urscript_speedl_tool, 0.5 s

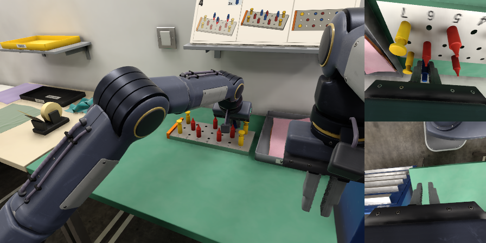R 178 279 226, 0 100 0, -90 0 43, 13. L 157 401 672, 25 82 52, -90 0 43, 15. Base. Camera 451, -3 49 87, 100 7 0

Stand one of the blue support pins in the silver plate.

speedl(in_tool([0.000, 0.000, 0.000, 0.00, 0.00, 0.00]), a=5) # right
rq_move(224) # right
speedl(in_tool([0.006, -0.002, 0.008, 0.00, 0.00, 0.00]), a=5) # left
rq_move(254) # left
set_base([0.000, 0.000, 0.000])
